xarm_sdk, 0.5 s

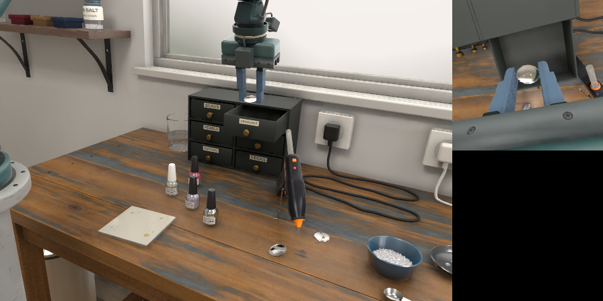R 516 -170 207, 23 2 -97, 9 -100 0, 28. Camera -197 -491 368, 83 44 -35, 48 -88 4
arm.set_servo_cartesian([516.1, -170.2, 206.8, 179.9, -13.2, 5.4])
arm.set_gripper_position(220)

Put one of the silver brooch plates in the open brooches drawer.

arm.set_servo_cartesian([516.1, -171.3, 153.8, 180.0, -13.2, 5.9])
arm.set_gripper_position(2)
